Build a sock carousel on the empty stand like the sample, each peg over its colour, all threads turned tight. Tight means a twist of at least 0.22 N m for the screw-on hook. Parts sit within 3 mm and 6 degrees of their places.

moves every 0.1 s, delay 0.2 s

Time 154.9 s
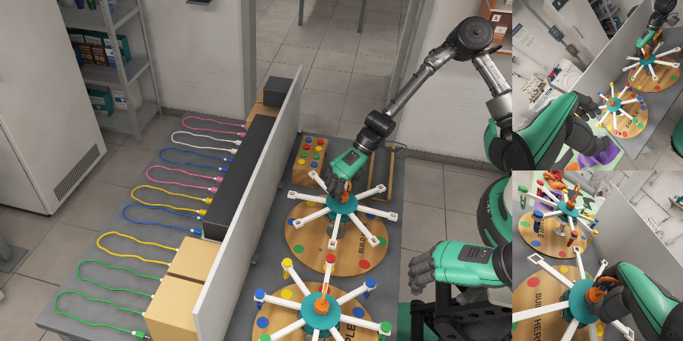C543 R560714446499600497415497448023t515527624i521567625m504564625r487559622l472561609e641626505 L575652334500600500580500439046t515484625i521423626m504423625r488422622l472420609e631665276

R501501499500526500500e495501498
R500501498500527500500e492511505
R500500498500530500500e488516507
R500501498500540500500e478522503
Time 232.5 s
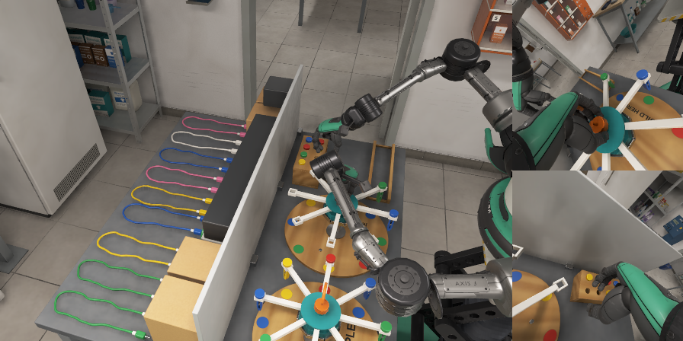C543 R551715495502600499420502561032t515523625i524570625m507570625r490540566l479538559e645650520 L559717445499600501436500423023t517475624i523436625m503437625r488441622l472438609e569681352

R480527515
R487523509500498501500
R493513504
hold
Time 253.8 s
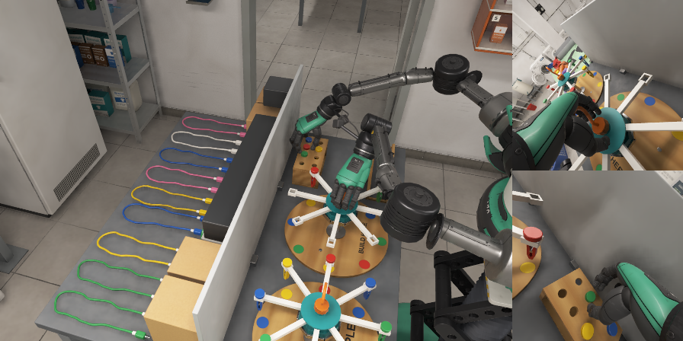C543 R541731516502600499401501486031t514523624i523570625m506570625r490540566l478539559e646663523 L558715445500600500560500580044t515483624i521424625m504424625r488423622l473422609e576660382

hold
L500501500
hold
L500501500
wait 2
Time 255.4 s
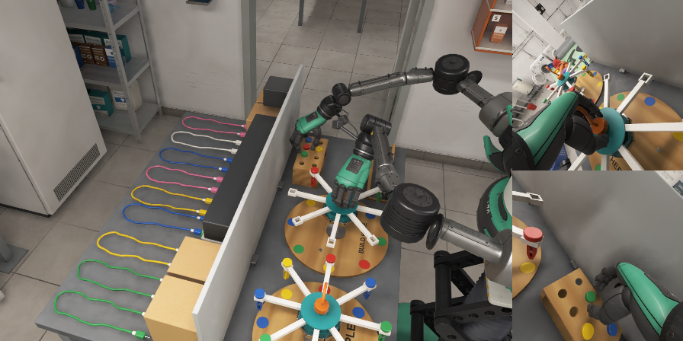C543 R541730516502600499401501486031t514523624i523570625m506570625r490540566l478539559e646663523 L558716445500600500560500580029t515479625i521435626m504435625r488435622l473432609e576660382

Lt502476494i499511496m500504498
Lt503464487i499518493m500508496
L501499500t504462485i499521492m500511495
L501495500t503463485i499522492m500512495r500501500l500501500e501494500
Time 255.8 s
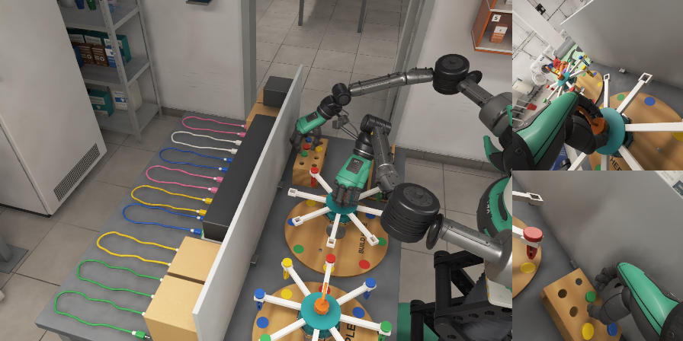C543 R541731516502600499401501486031t514523624i523570625m506570625r490540566l478539559e646663523 L558716445500600500560500580024t516475624i521436625m504436625r488441622l472438609e576660382

L500492499i499523492m501513495r500502500l500502500e501492501
Re499496499 L500489499e501491500
L501491499500505500500e500491498
L500493500500513500500
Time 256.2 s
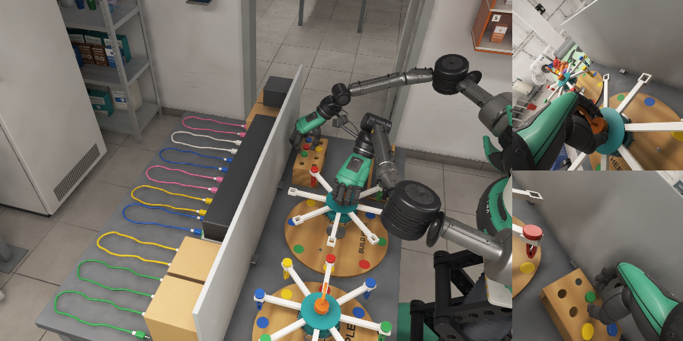C543 R541731516502600499401502486031t514523624i523570625m506570625r490540566l478539559e646663523 L558714445500600500560500580023t516474624i521436626m504436625r488442622l472440609e576658382

L500498499500524500500e496485485
L500499500500534500500e494480478
L501498500500541500500
L502499499500544500500
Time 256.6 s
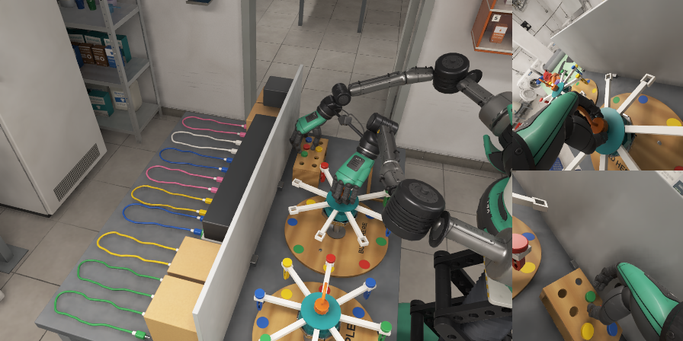C543 R541730516502600499401501486031t514523624i523570625m506570625r490540566l478539559e646662522 L558713445500600500578500563023t515475624i522437626m504436626r488443622l472440609e575654379

L501498499501544500500
L501498500501543499500
L501498500500543499500
L501498500500543500500e495502461
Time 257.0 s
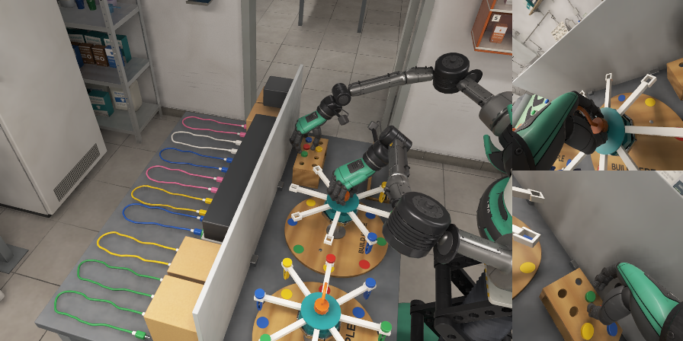C543 R541731516502600499401501486031t514523624i523570625m506570625r490540566l478539559e646662522 L559713445500600500600500506023t515475624i522437626m504436626r488443622l472440609e572649366

L501498500501544500500
L500498501500544500500
L500498501500543500500e499507471
L501498501499543500500
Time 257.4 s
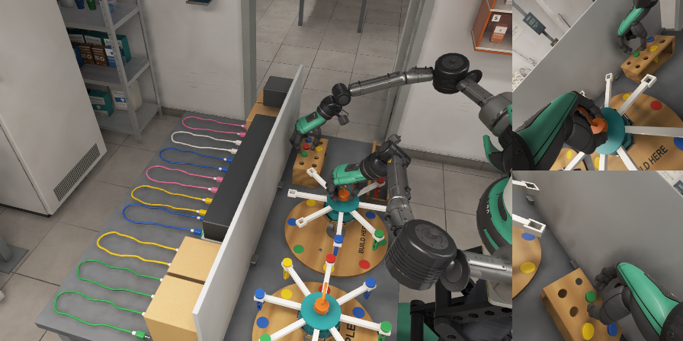C543 R541731516502600499401501486031t514523624i523570625m506570625r490540566l478539559e646662522 L559713446499600499584500446023t515475624i522437626m504436626r488443622l472440609e570651350

L501497500498543500500
L500498501498544500500
L500498501498544500500
L500498501498544500500
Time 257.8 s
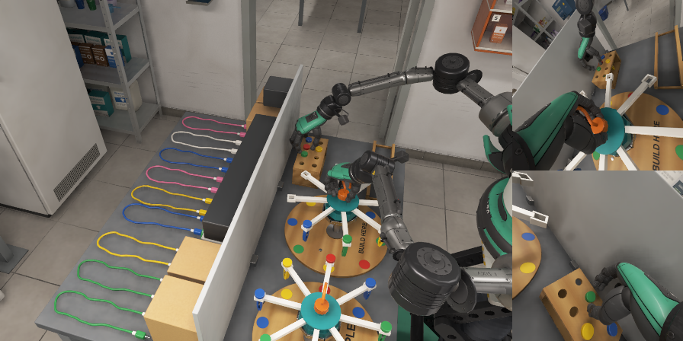C543 R541730516502600499401501486031t514523624i523570625m506570625r490540566l478539559e646662522 L559713446497600496529497404023t515475624i522437626m504436626r488443622l472440609e569656340

L500498501497544500500t505463485i498522491m500513494e497517515
L501499501497544499500
L501498501497539499500
L502499501498531499500
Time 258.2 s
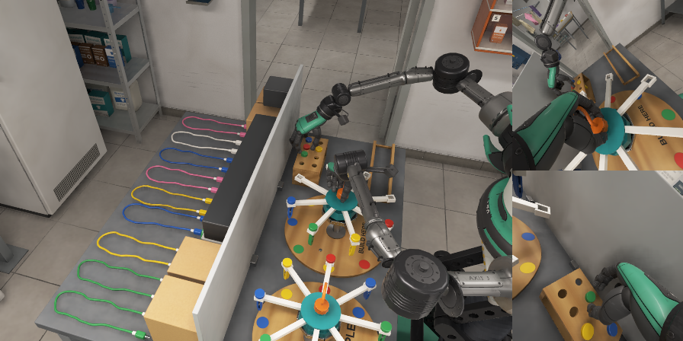C543 R541730516502600499401501486031t514523624i523570625m506570625r490540566l478539559e646662522 L559712446495600495475494403023t515475624i521437626m504436626r488443622l472440609e568662343

L501498501499520500500
L501499500499509500500
hold
hold
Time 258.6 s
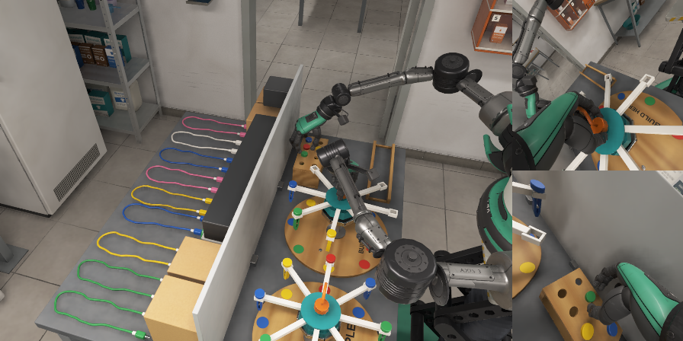C543 R541731516502600499401502486031t514523624i523570625m506570625r490540566l478539559e646661522 L559713446495600494440492420023t515475624i521437626m503436625r488443622l472440609e568667352

L500498499500500501500
hold
hold
L501499500
L501499500500499500500
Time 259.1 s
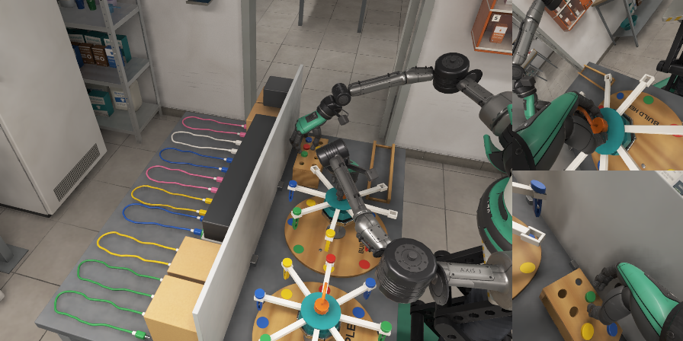C543 R541731516502600499401501486031t514523624i523570625m506570625r490540566l478539559e646661522 L559712446494600494440492421023t515475624i521437626m503436625r488443622l472440609e568667352

L501500499499497501500
L501500498499495501500e500494495
L501500498499495502500
L501500498500496501500
L501500499500498501500
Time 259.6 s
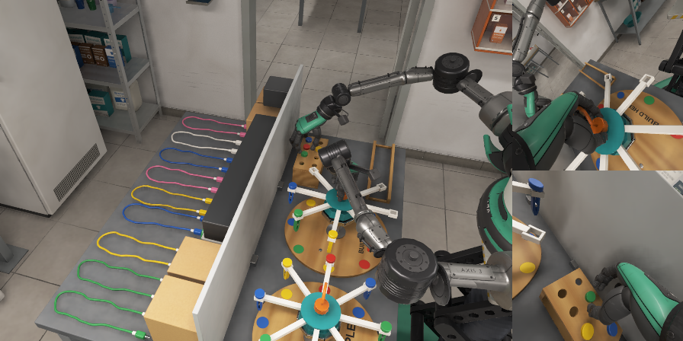C543 R541731516502600499401502486031t514523624i523570625m506570625r490540566l478539559e646662522 L559713446493599492445490417023t515475624i521437626m503436625r488443622l472440609e568665351

L501500500
L502498502
L503498503
L504497504
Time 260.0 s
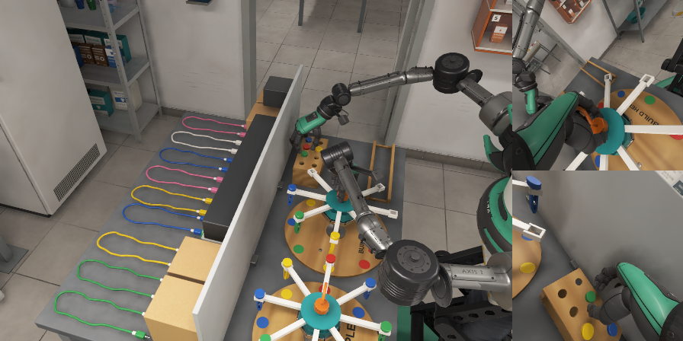C543 R541731516502600499401501486031t514523624i523570625m506570625r490540566l478539559e646662522 L560714445493599492446490416023t515475624i521437626m503436625r488443622l472440609e568665350

L504498503
hold
L502500501
L501502501
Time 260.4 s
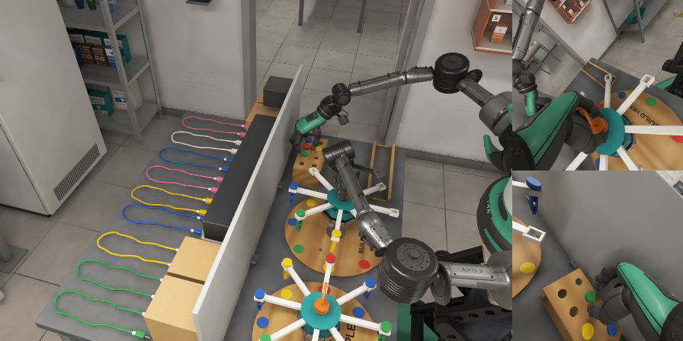C543 R541731516502600499401501486031t514523624i523570625m506570625r490540566l478539559e646662522 L561713447493599492446489416023t515475624i521437626m503436625r488443622l472440609e568665351

L500504500501500499500
L498504497503500497500
L497503495505499496500
L497503495505499496500
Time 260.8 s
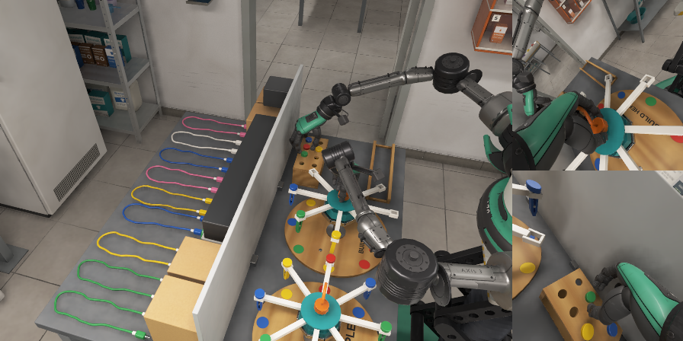C543 R541731516502600499401501486031t514523624i523570625m506570625r490540566l478539559e646662522 L560715446494600494446491416023t515475624i521437626m503436625r488443622l472440609e568667350

L497502496503500498500
hold
L500500500500500500500
L500500500500500500500
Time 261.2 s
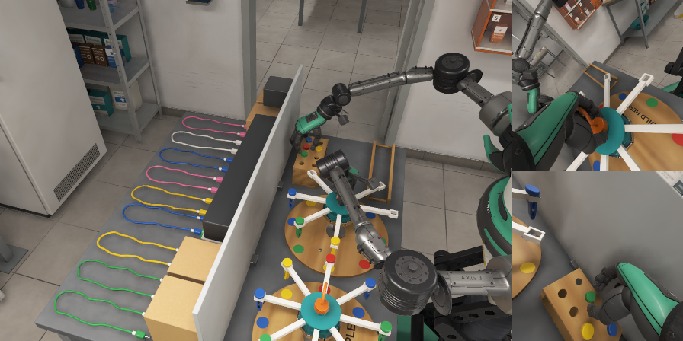C543 R541731516502600499401501486031t514523624i523570625m506570625r490540566l478539559e646662522 L559716445498600499446498416023t515475624i521436626m503436625r488443622l472440609e568669348

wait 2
L500501500
L500503500
L500506500
L500509499
L500510499t503463485m501513494
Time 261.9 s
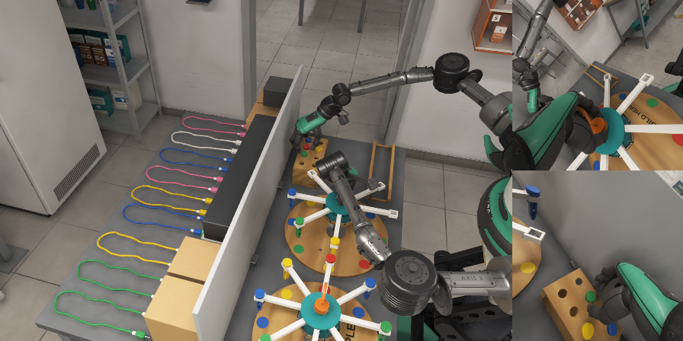C543 R541730516502600499401501486031t514523624i523570625m506570625r490540566l478539559e646662522 L559716445498600499446498416023t515475624i521437626m503437625r488443622l472440609e568670348

hold
hold
R498508502 L499510499
R496514503501500501500 L499512499
R497515502
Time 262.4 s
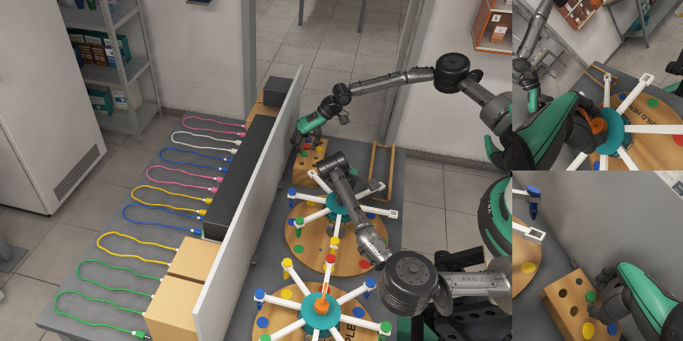C543 R541730516501600499401501486031t514523624i523570625m506570625r490540566l478539559e646662522 L560716445498600499446498416023t515475624i521437625m503437625r488443622l472440609e568670348

R498511502 L499513499t505462484i499521492m501511496
hold
R498502501
hold
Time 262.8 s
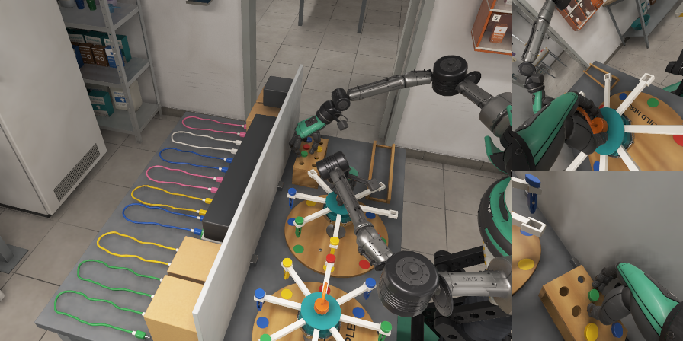C543 R541736516501600500401501486031t514523624i523569625m506570625r490540566l478539559e645664522 L559717445498600500446498416023t515475624i521437625m503437625r488443622l472440609e568670348

hold
Rt500502500i500498500m500498500
Rt500505500i500496500m500495500
hold
Ri500496500m500495500
Rt500505500i500496500m500495500
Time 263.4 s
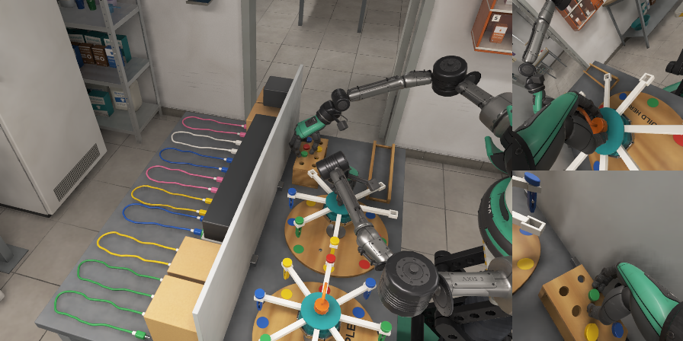C543 R541736516501600500401501486029t515523624i523568625m506568625r490540566l478539559e644664522 L560717445498600500446498416023t515475624i520437625m504437625r488443622l472440609e568670348

Rt500505500i500496500m500495500
Rt500505500i500495500m500495500
Rt500503500i500495500m500495500
Rt501506498i500498499m500498499
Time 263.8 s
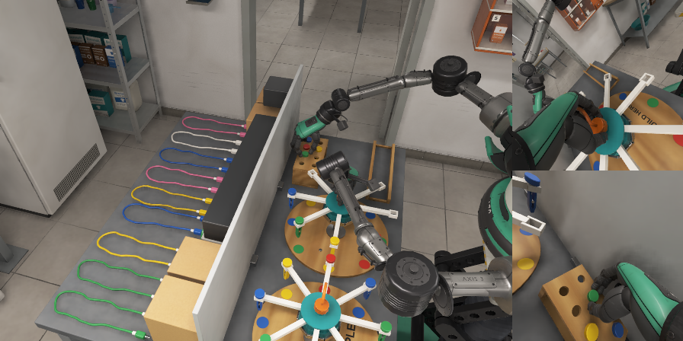C543 R541735516501600500401501486020t515527625i523563625m506562625r490540566l478539559e644664522 L560717445498600500446498416023t515475624i520437625m504437625r488443622l472440609e568670348

Rt502516495i499494498m499495497r500500498l501500498 L499513499
Rt503526491i498490496m499491495r500500497
Rt503526491i498488496m499489495l501500497
R499500501t503525491i498487495r500500497
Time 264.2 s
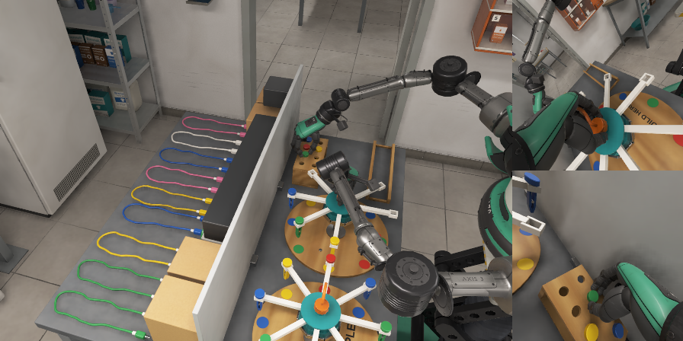C543 R540735516501600500401501486017t515528624i524561625m506560625r490540566l479539559e644664522 L560717445498600500446498416023t515475624i520437625m504437625r488443622l472440609e568670348

R499491501r500500497l501500498
R499479501t502521493i498488496m500491496r500500497l500500498
R499465500t502517495i498490497m500493497r500500497l500500498
R500455499l500500498
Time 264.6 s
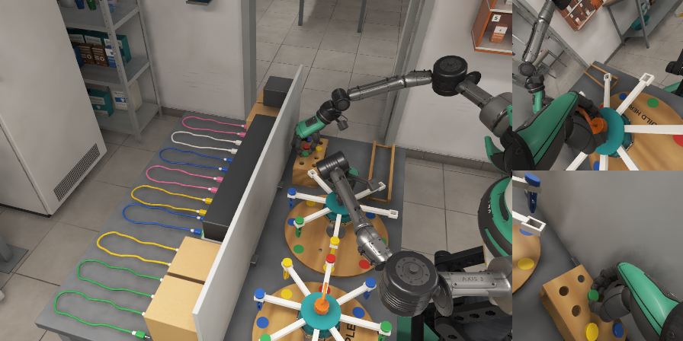C543 R541734516501600500401501486015t515530624i524562625m506559625r490540562l479539556e645663522 L560717445498600499446498416023t515475624i520437625m504437625r488443622l472440609e568670348

R505449494500497500500r500501497l500501498e511483503
R514449487500493500500l500501498e517483503
R526457476500487500500e524489506
R536469468500482499500t502520494i498489496m500492497r500501499l500501499e531499508
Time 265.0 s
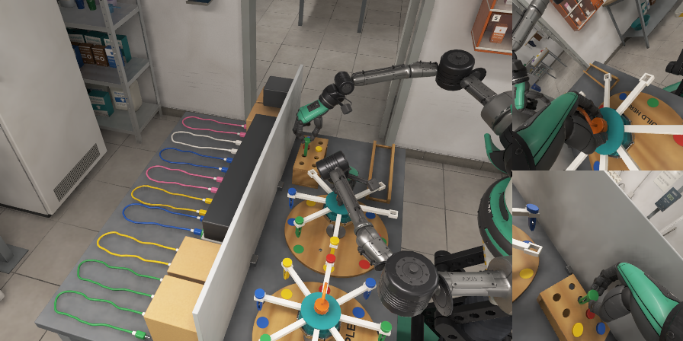C543 R542717515500600500401500485015t515530624i524562625m506559625r490540559l479540553e649658523 L560717445498600500446498416023t515475624i520437625m504437625r488443622l472440609e568670348

R541477463499477499500t502523493i498487496m500491496l500501499e531501507
R543484461499474499500t503525491i498486495m500490495r500501499e529504506
R544487460500471499500m499489495r500501499e524504504
R544489460500470499500 L499514499
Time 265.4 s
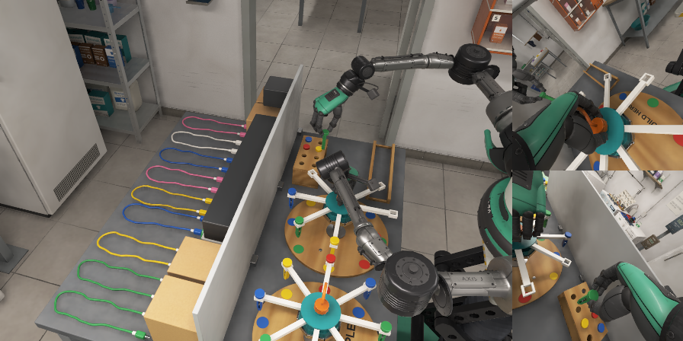C543 R555702503500600501407500462015t515530624i524562626m506559625r490541557l478541552e660656526 L560717445498600499446498416023t515475624i520437625m504437625r488443622l472440609e568670348

R545492459499469499500r499501499
R545494459499468499500
R543497457499467499500
R539500455499468499500
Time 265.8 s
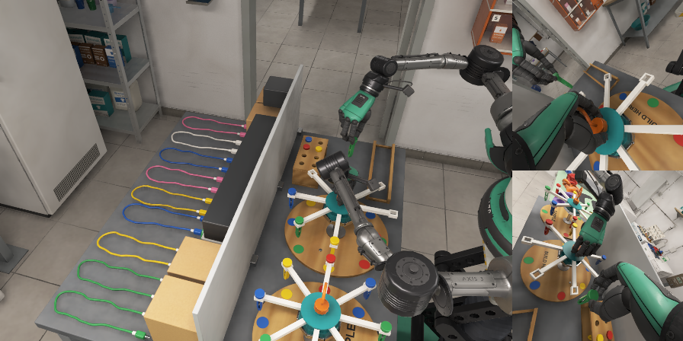C543 R574697487499600501430500428014t515531624i524562626m505558625r490542556l478541551e670658527 L560717445498600500446498416023t515475624i520437625m504437625r488443622l472440609e568670348

R531501449499469499500e488494498
R523501444500470499500e476489497
R513502440500472499500e461485493
R506503440499475499500e454483489
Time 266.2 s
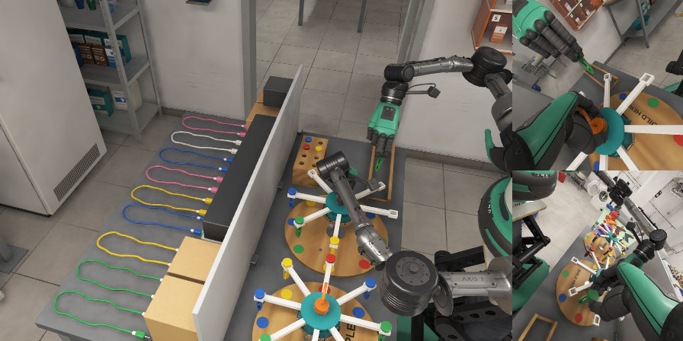C543 R591695468499600500469500405014t515531624i524562626m505558625r490542556l478542551e670658527 L560717445498600500446498416023t515475624i520437625m504437625r488443622l472440609e568670348

R501505445499480499500
R500508454499484499500
R499514470499490499500
R498516484499494500500
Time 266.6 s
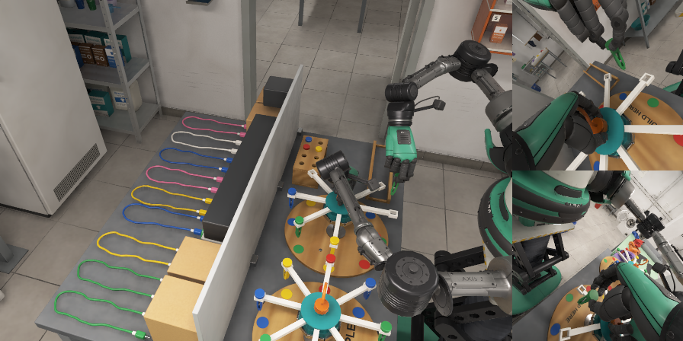C543 R596696444499600501504501400014t515531624i524562626m505558625r490542556l478542551e654652523 L560717445498600500446498416023t515475624i520437625m504437625r488443622l472440609e568670348

R499512495t501520493i497487495m500492496r500501500
R499505499499499500500t501516495i498489496m501494497
hold
hold
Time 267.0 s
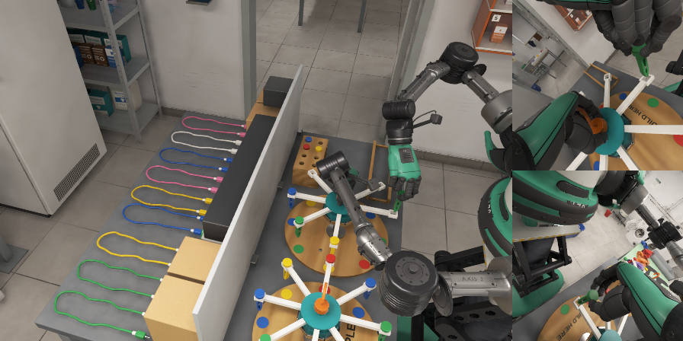C543 R596702435500600500515500401015t514530624i523562625m505558625r490543556l478542551e645652520 L560717445498600500446498416023t515475624i520437625m504437625r488443622l472440609e568670348

hold
hold
R497500501
R496501502
hold
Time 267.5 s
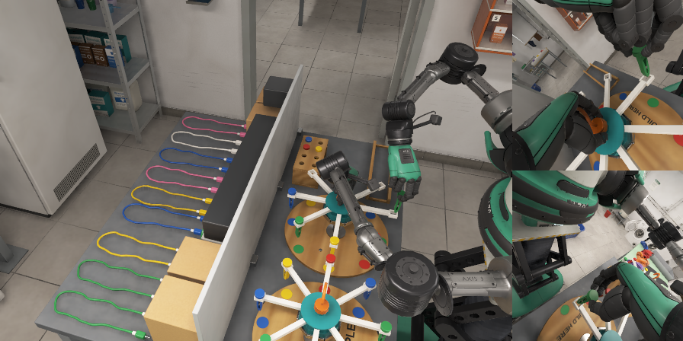C543 R596702435500600500515500401015t514530624i524561625m507559625r490543556l478542551e645652520 L560717445498600500446498416023t515475624i520437625m504437625r488443622l472440609e568670348

hold
hold
R497501500499501500500
R496502501498503500500
R496507501
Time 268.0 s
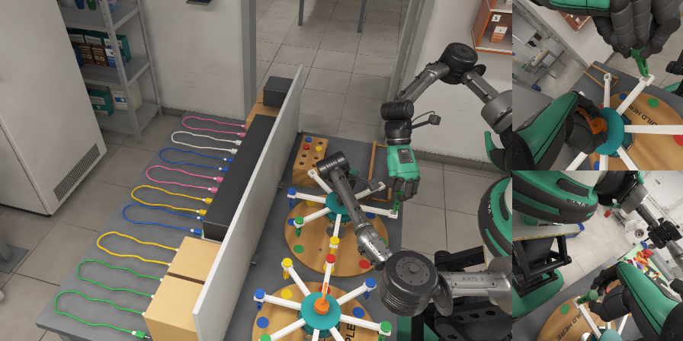C543 R595702435500600500515500401015t514530624i524561625m507559625r490543556l478542551e645652520 L560717445498600500446498416023t515475624i520437625m504437625r488443622l472440609e568670348

R497511501e499500499
R498509500
hold
hold
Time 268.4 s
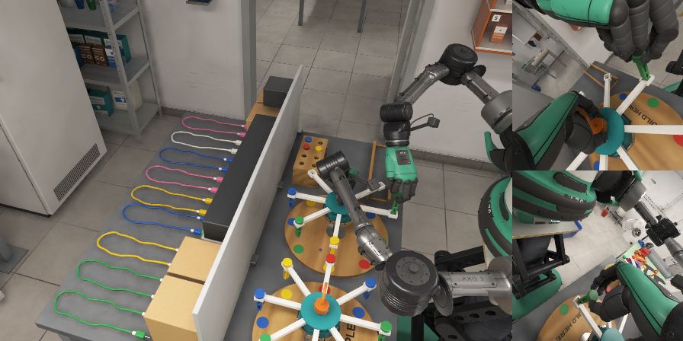C543 R595704435500600498512498401015t514530624i524561625m507559625r490543556l478542551e645653521 L560717445498600500446498416023t515475624i520437625m504437625r488443622l472440609e568670348

hold
R498505501500499498500
R497510501500498496500
R497516501500498497500t503517495
R498520501
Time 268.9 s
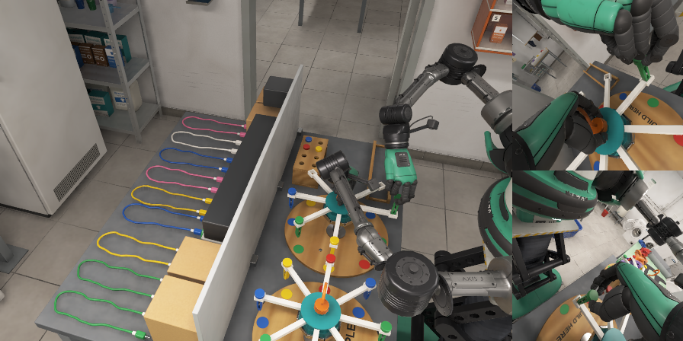C543 R595706435501600498513498401015t514530624i524561625m507559625r490543556l478542551e645653521 L560717445498600500446498416023t515475624i520437625m504437625r488443622l472440609e568670348

R499523501t503520494i497488496m499493497
R499521501t503522493i497487495m499492497
R498514501t503525491i497485494m499491496
hold
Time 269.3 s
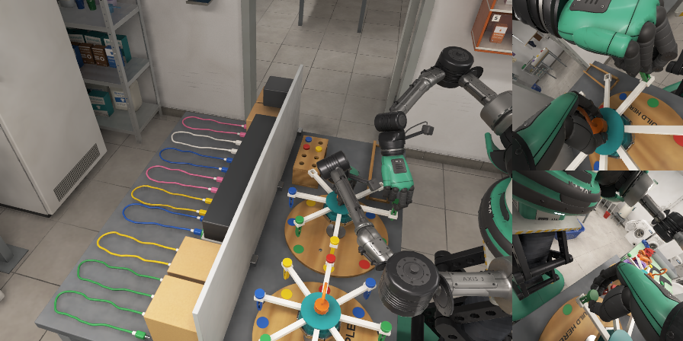C543 R595711435503600498514498401015t515530624i524561625m507558624r490543556l478542551e643656520 L560716445497600500446498416023t515475624i520437625m504437625r488443622l472440609e568670348

hold
hold
R499509499
R499513497
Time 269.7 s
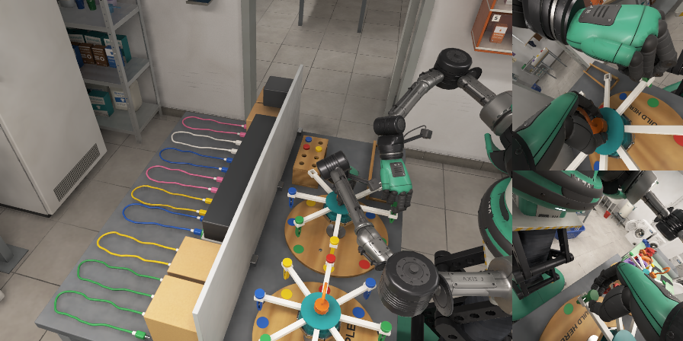C543 R594713435503600498514498401014t515530624i523561625m506558624r490543556l478542551e643657520 L560717445497600500446498416023t515475624i520437625m504437625r488443622l472440609e568670348

R499517497
R498519499
R499519500e497504499
R499518501e498502499
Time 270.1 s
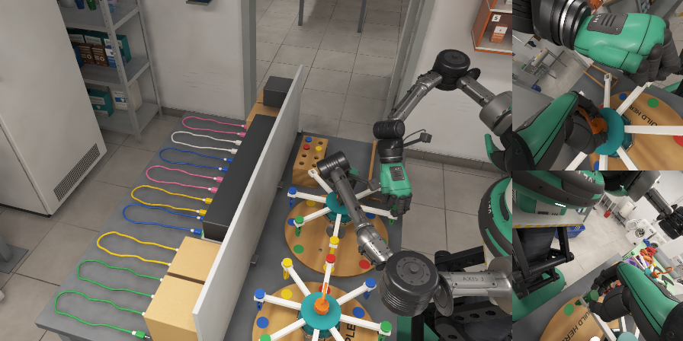C543 R594717434503600498514498401014t513530624i523561625m506557624r490543556l478542551e641658520 L560716445497600500446498416023t515475624i520437625m504437625r488443622l472440609e568670348

R498515501500500499500t505525491i499489497m500492497e497504499
Ri499489497e499502500
hold
Rt505518494i498487496m500498499 L497514499
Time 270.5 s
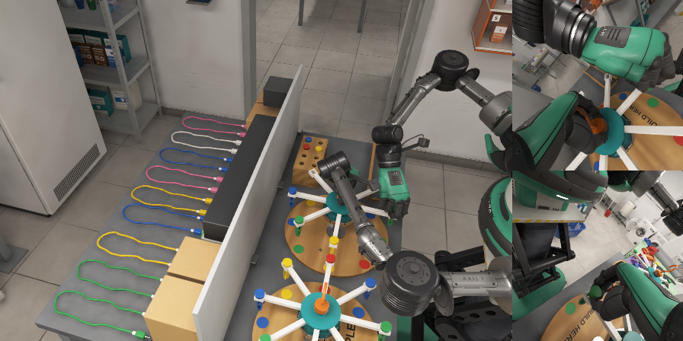C543 R594720434503600499514498401003t513537622i523560625m506550621r490543556l478542551e641658520 L560717445497600500446498416023t515475624i520437625m504437625r488443622l472440609e568670348

R500507500i498486495m500497499
Rt503514496i498489497m500498500
R500504500t501505499i499496499m500499500
R500501500t500499500i499500500m500501500
R500501500t500499500i500501500m500502500
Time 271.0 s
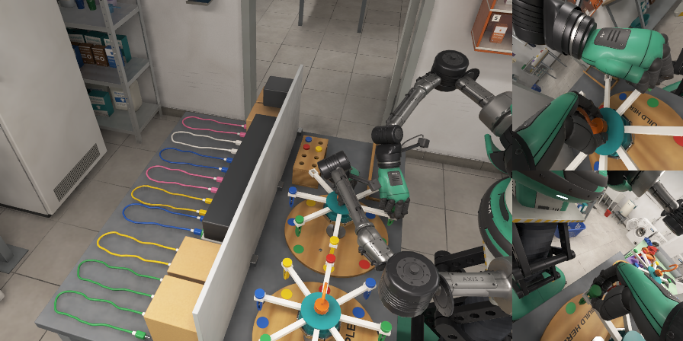C543 R594720434503600499514499401002t513538622i524561625m506549621r490543556l478542551e641658520 L560717445497600500446498416023t515475624i520437625m504437625r488443622l472440609e568670347

R500500500t501498500i500502500m500503500
R500490500t501498500i500502500m500504500
R500478500t502493500i500505499m500510501r500499501l500499501
R500470500t503487501i500509499m500520502r500500503l500499504
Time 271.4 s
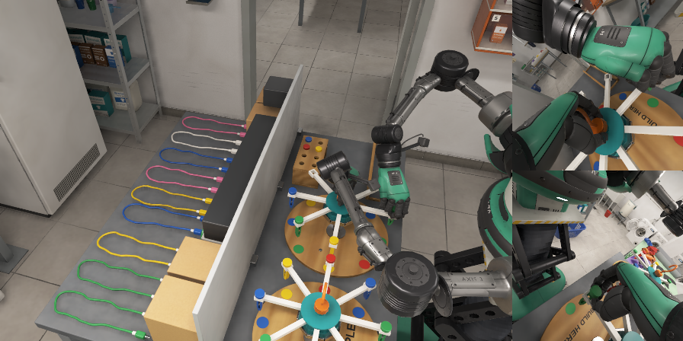C543 R594720434503600499514498401007t512535622i524563626m506551621r490543556l478542551e641658520 L560717445497600500446498416023t515475624i520437625m504437625r488443622l472440609e568670348

R499471501t504486501i500509499m500519503r500498506l500499503
R498483501t501492502i500505501m500511503r500499503l501499505
R498494501t500498501r500497504l501499504e500493498
Rt500502501r500498504l501499504e500496499
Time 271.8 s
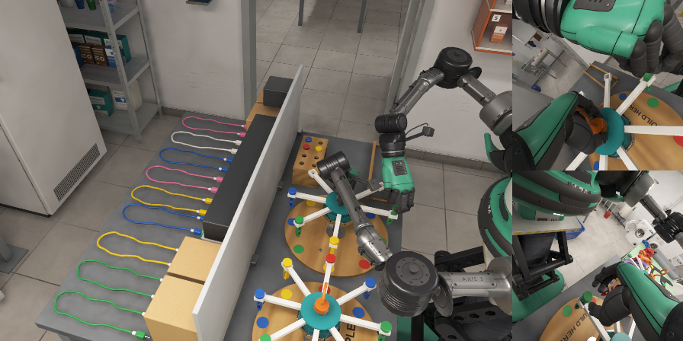C543 R595709434503600499514498401032t515523623i524571625m506569624r490542559l478540554e642655520 L560717445497600500446498416023t515475624i520437625m504437625r488443622l472440609e568670348

Ri500499500
Rt500503500i500495499m500497500r500501503l500500502
Rt500505500i500493500m500495500
Rt500505500i500494500m500495500
